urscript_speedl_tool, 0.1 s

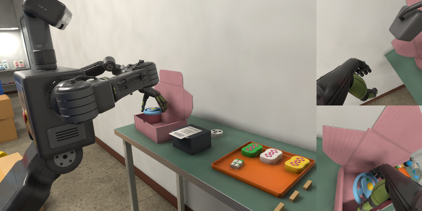R -47 329 1150, -1 100 -1, 99 0 -11, 96, tips 16 -12 123, 21 101 126, 4 99 125, -13 95 122, -28 97 106. L -155 269 1369, 14 98 11, -77 18 -61, 50, tips 15 -15 124, 21 -79 125, 4 -80 125, -12 -80 122, -27 -82 109. Base. Camera 435, -2 26 97, 100 8 0

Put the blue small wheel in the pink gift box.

speedl(in_tool([0.006, 0.003, 0.125, 0.00, 0.00, 0.00]), a=5) # right
rq_move(39) # right
set_thumb([0.000, 0.000, 0.000]) # right
set_index([0.000, 0.000, 0.000]) # right
set_middle([0.000, 0.000, 0.000]) # right
set_ring([0.000, 0.000, 0.000]) # right
set_little([0.000, 0.000, 0.000]) # right
speedl(in_tool([0.000, 0.000, 0.000, 0.00, 0.00, 0.00]), a=5) # left
rq_move(124) # left
set_thumb([0.000, 0.000, 0.000]) # left
set_index([0.000, 0.000, 0.000]) # left
set_middle([0.000, 0.000, 0.000]) # left
set_ring([0.000, 0.000, 0.000]) # left
set_little([0.000, 0.000, 0.000]) # left
set_base([0.000, 0.000, 0.00])
